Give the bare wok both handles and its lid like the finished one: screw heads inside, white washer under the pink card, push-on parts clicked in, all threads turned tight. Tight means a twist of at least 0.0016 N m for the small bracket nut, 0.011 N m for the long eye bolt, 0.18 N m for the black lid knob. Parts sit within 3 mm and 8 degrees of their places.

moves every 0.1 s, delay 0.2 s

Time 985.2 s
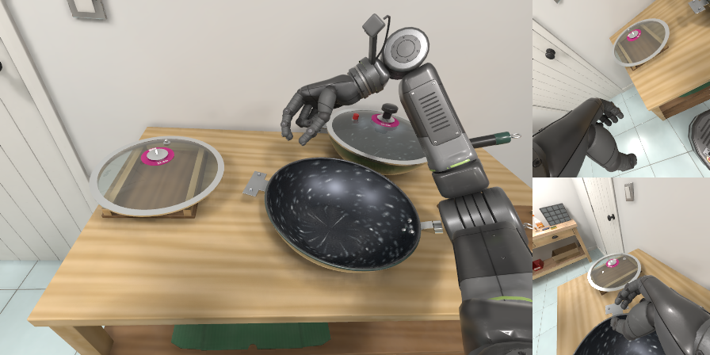C540 R520562361456571446430511571022t515529625i523565626m506565625r490540566l479539559e590575323 L401563280505597474516474405066t515494624i521412626m504413625r488412622l473413610e370552212 E470533

R539500487498506501500e533491468
R533501488498505500500e515510479
R535502488498506500500
R544503486499508499500
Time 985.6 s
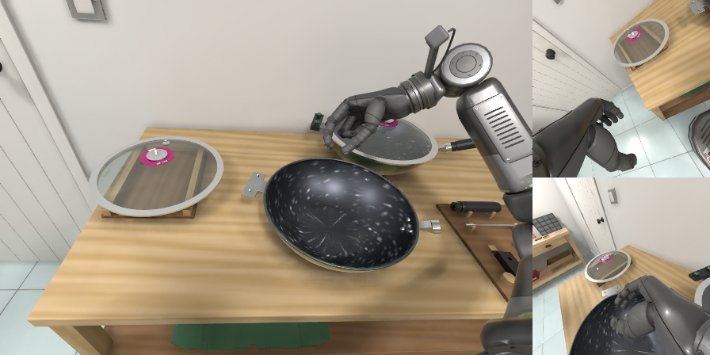C540 R538562356448567447438512577022t515529625i523565626m506565625r490540566l479539559e609570307 L401563281505597474516474405066t515494624i521412626m504413625r488412622l473413610e369553213 E470533

R552505484500509498500
R557506482501510497500e506523476
R559506481501510497500e514510469
R559506481502509495500e519501465
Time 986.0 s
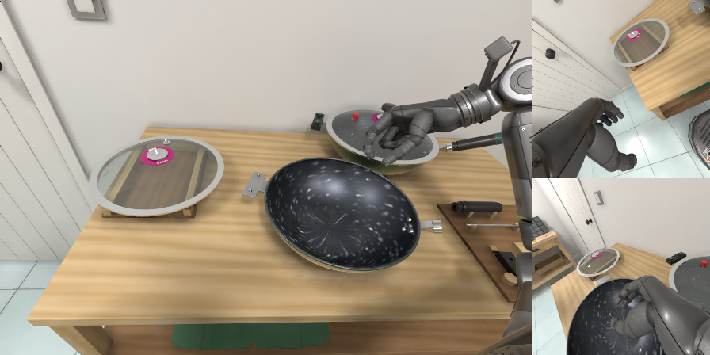C540 R557564350442567454448513584022t515529625i523565626m506565625r490540566l479539559e611582300 L401563281505596474516474405066t515494624i521412626m504413625r488412622l473413610e369552213 E470533

R558507481504508493500e518498466
R559508481504508491500e517495465
R559508481505507491500e516492463
R558509481505506490500e515489463
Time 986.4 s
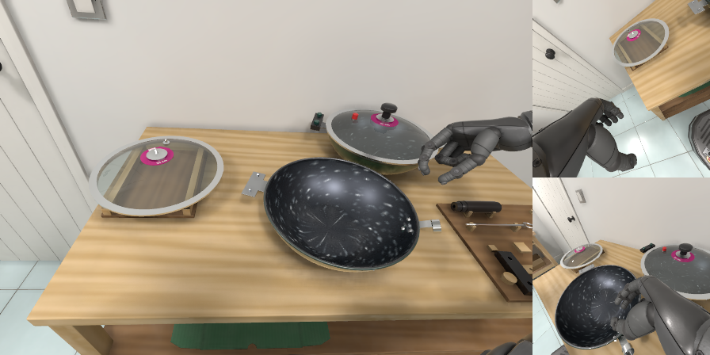C540 R581566343442574465461512591022t515529625i523565626m506565625r490540566l479539559e617584286 L401563281505597474516474405066t515494624i521412626m504413625r488412622l473413610e369553213 E470533

R558510481506505489500e515485461
R557510482506504488500e513483461
R557511482507503486500e509486467
R556511482507502486500e504494477
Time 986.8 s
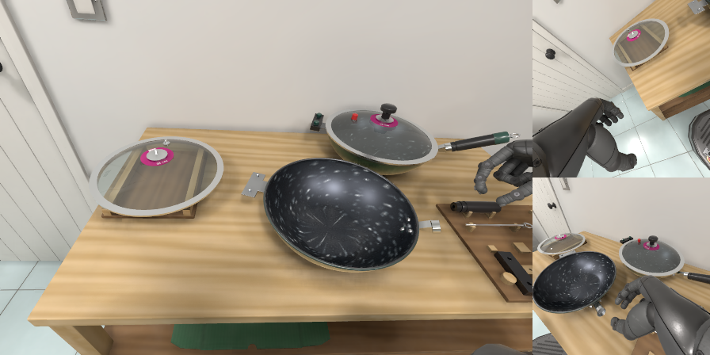C540 R606571336450584477470509595022t515529625i523565626m506565625r490540566l479539559e624580271 L401563281505597474516474405066t515494624i521412626m504413625r488412622l473413610e369553213 E470533

R555511482507501486500
R555512482507499485500
R554513482507497484500
R553514482507496484500
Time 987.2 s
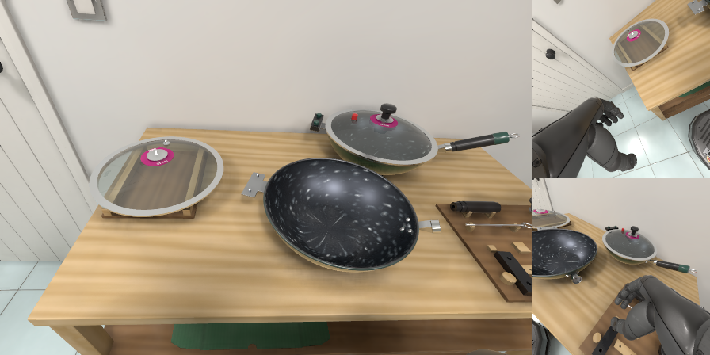C539 R632576328467594487473504596022t515529625i523565626m506565625r490540566l479539559e628577259 L403563278505597474517474405066t515494624i521412626m504413625r488412622l473413610e371552210 E470533

R552515483507495485500
R548518485507492485500
R541522487506489487500
R527527491504484491500
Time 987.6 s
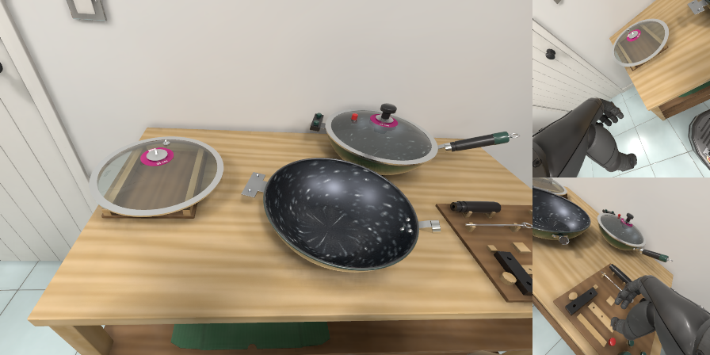C539 R655582321489599496468501595022t515529625i523565626m506565625r490540566l479539559e628576254 L403563278505597474517474405066t515494624i521412626m504413625r488412622l473413610e371552210 E470533

R512529496502481496500
R503525500501482498500
R499518501500487499500
R498509501500493499500
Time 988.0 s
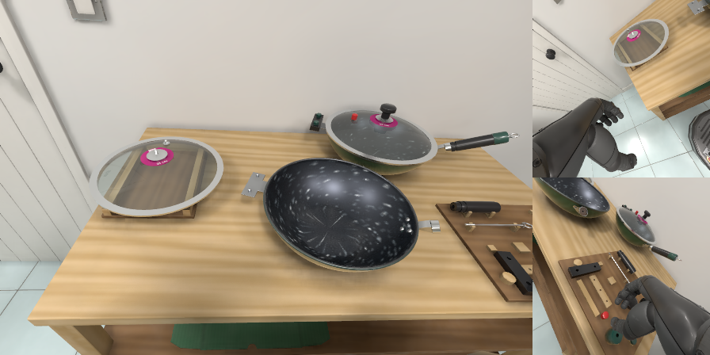C539 R666594318499600500447499585022t515529625i523565626m506565625r490540566l479539559e628575255 L403563278505597474517474405066t515494624i521412626m504413625r488412622l473413610e371552210 E470533

hold
hold
R499498500500500500500
hold
hold
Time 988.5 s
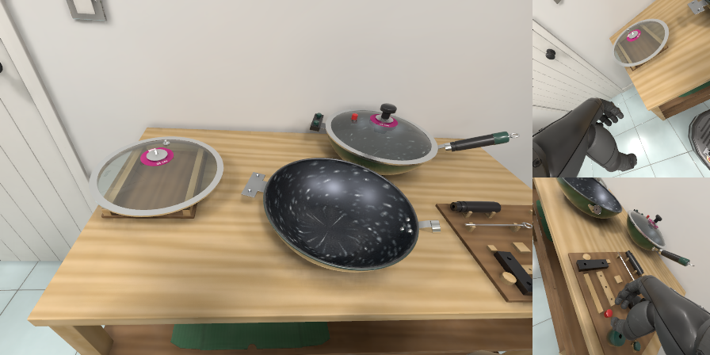C539 R666598318500600500439500579022t515529625i523565626m506565625r490540566l479539559e628576256 L403563278505597474517474405066t515494624i521412626m504413625r488412622l473413610e371552210 E470533

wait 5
R497499501
R496499501
hold
hold
R499499500
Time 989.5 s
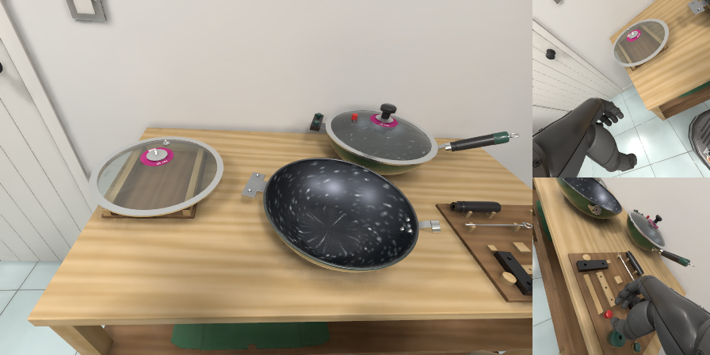C539 R665598318500600500439500579022t515529625i523565626m506565625r490540566l479539559e628576256 L403563278505597474517474405066t515494624i521412626m504413625r488412622l473413610e371552210 E470533

R499503500
R498508500
R498513500
R498515501
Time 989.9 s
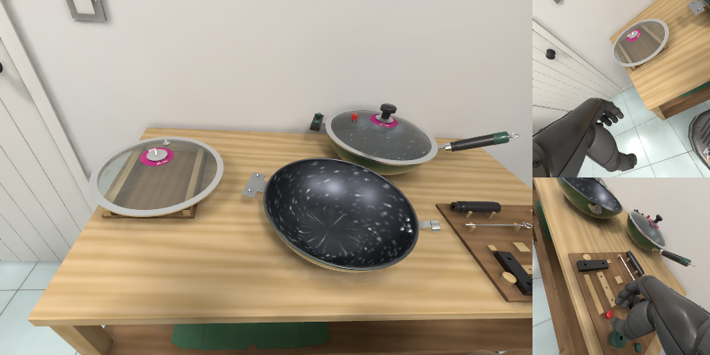C539 R665599318500600500439500579022t515529625i523565626m506565625r490540566l479539559e628576256 L403563278505597474517474405066t515494624i521412626m504413625r488412622l473413610e371552210 E470533

R498514501
R498511500
R499507500
R499504500
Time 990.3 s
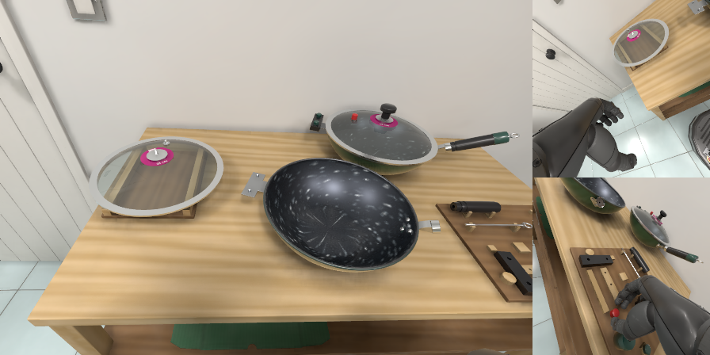C539 R665605318500600500439500579022t515529625i523565626m506565625r490540566l479539559e627579255 L403563278505597474517474405066t515494624i521412626m504413625r488412622l473413610e371552210 E470533

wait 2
R499499500
hold
Rt500504500i500497500m500497500
Rt500506500i500495500m500495500
Rt500506500i500494500m500495500
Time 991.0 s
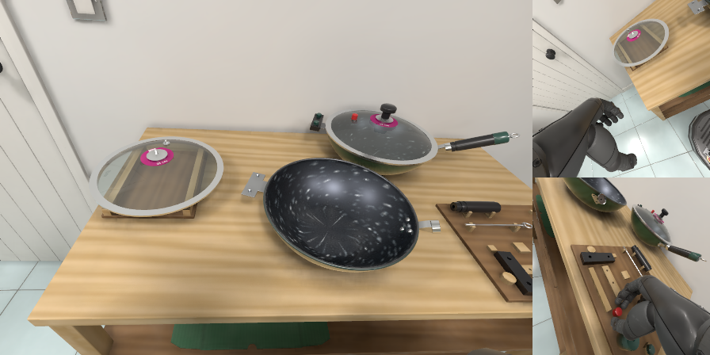C539 R665607318500600500439500579022t515529625i523565626m506565625r490540566l479539559e627581255 L403563278505597474517474405066t515494624i521412626m504413625r488412622l473413610e371552210 E470533

Rt500506500i500494500m500495500
Rt500505500i500494500m500495500
Rt500503499i500498499m500499499
Rt500507497i500497498m500498498r500500498l500500499
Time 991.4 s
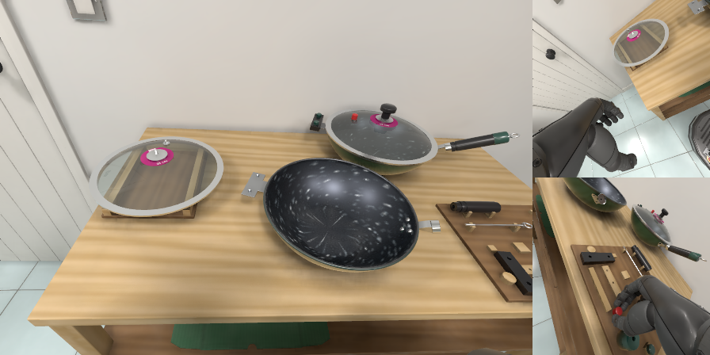C539 R665607318500600500439500579011t515534625i524559626m506560626r490540566l479539559e627581255 L403563278505597474517474405066t515494624i521412626m504413625r488412622l473413610e371552210 E470533

Rt501509496i499497498m500497498r500500497l500500497
Rt501509497m500496499
Rt501508498i499496499r500500497l501501497
Rt501506498r500500497
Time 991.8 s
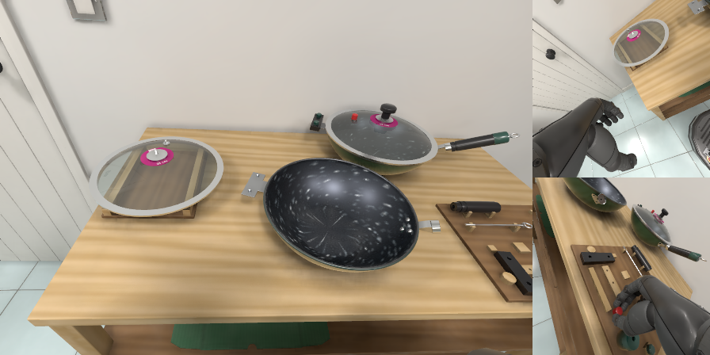C539 R665607318500600500439500579009t515535624i524558625m506560625r490540565l479539558e627581255 L403563278505597474517474405066t515494624i521412626m504413625r488412622l473413610e371552210 E470533

Rt501505499i500497499l500501498
Rr500501498
hold
Rm500497499
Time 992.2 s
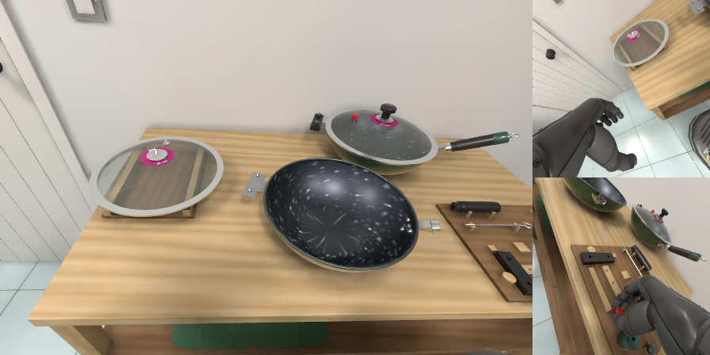C539 R665607318500600500439500579009t515535624i524558625m507560626r490540561l479540555e627581255 L403563278505597474517474405066t515494624i521412626m504413625r488412622l473413610e371552210 E470533

R498498500
R498495500
R499491500
R499483501e503490500
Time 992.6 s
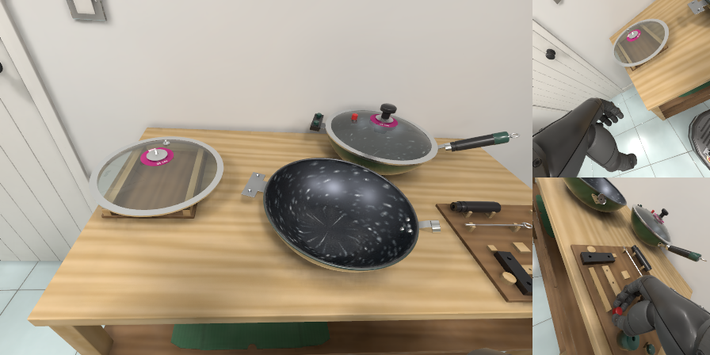C539 R665607318500600500439500579009t515535625i524558625m507559626r490541560l479540554e627581255 L403563278505597474517474405066t515494624i521412626m504413625r488412622l473413610e371552210 E470533

R499476501500501500500
R499471500500505500500
R498468500500510500500
R498469500500515500500
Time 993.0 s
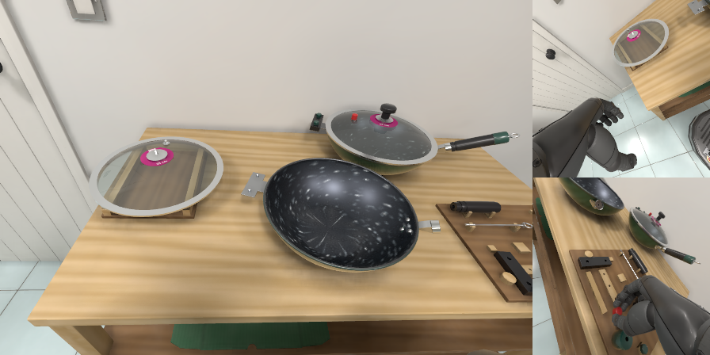C539 R665601318500600500440500580009t515535625i524558625m507559626r490541560l479540554e628577255 L403563278505597474517474405066t515494624i521412626m504413625r488412622l473413610e371552210 E470533

R498472500500517500500
R499478500500514500500
R499484500500510500500
R499491500499506500500
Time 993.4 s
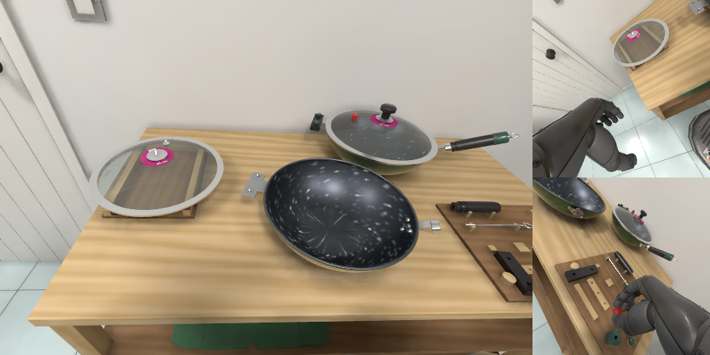C539 R665589318500600500456499590009t515535625i524558625m507559626r490541560l479540554e628575253 L403563278505597474517474405066t515494624i521412626m504413625r488412622l473413610e371552210 E470533

hold
R499498501500500499500
hold
B501501500
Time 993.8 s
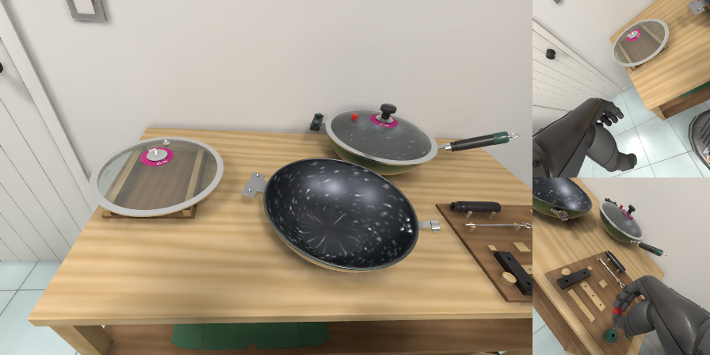C539 R665585318499600500465500594009t515535625i524558625m507559626r490541560l479540554e628575252 L403563278505597474517474405066t515494624i521412626m504413625r488412622l473413610e371552210 E470533

R498499500 B505508500
B511520501
B515529502
B515528502
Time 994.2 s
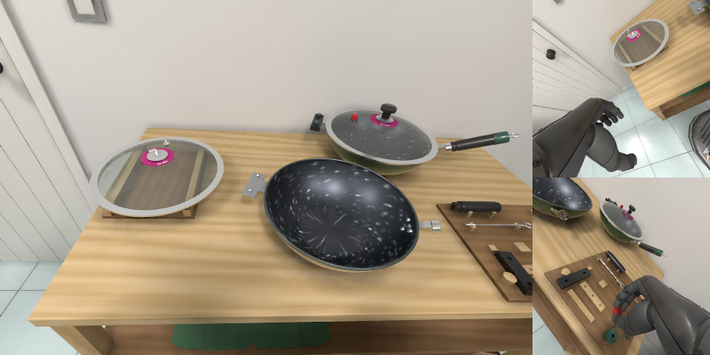C539 R664585318500600500465500594009t515535625i524558625m507559626r490541560l479540554e627575252 L402563278504597474517474405066t515494624i521412626m504413625r488412622l473413610e370552210 E470533

B509517501
hold
hold
hold
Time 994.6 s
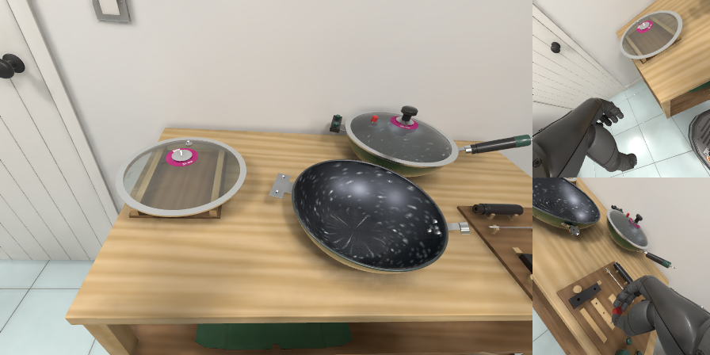C539 R663583317501600500465500593009t515535625i524558625m507559626r490541560l479540554e629575251 L401564275506596474517474405066t515494624i521412626m504413625r488412622l473413610e372553208 E470533

hold
Ri499498500m499496498
hold
hold
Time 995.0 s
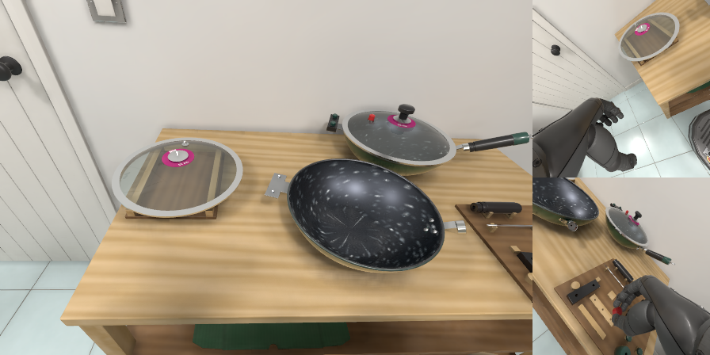C539 R666588317500600500465500594009t515535625i524558625m507559626r490541560l479540554e628577251 L404565278504597474516474405066t515494624i521412626m504413625r488412622l473413610e371555210 E470533

hold
hold
hold
Rt501507498i499497499r499500499
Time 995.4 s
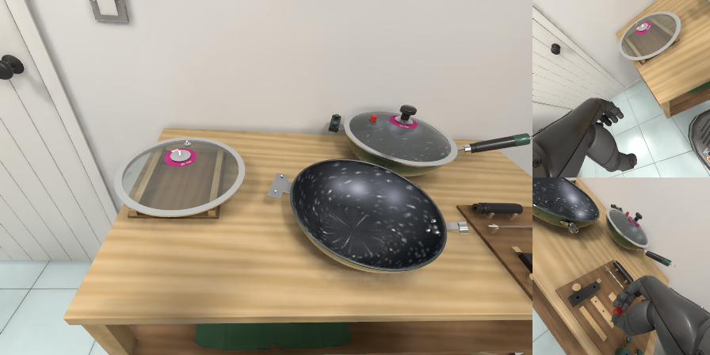C539 R667584317500600500465500594009t516535625i524559626m506559625r490541560l479540554e630574251 L404562277505597474516474405066t515494624i521412626m504413625r488412622l473413610e373552210 E470533

Rl500500499e498507508
Re497511515
Re496512517
Re496510517
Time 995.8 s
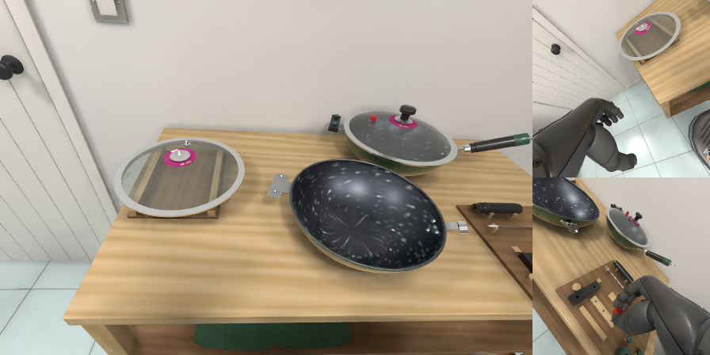C539 R665585317500600500465500594009t516535625i523559626m506559625r490541560l478540554e628576252 L403563275505597474517474405066t515494624i521412626m504413625r488412622l473413610e371553207 E470533

R496498501500500500500
R490497503502500501500
R483496505504499502500
R476495508506498502500
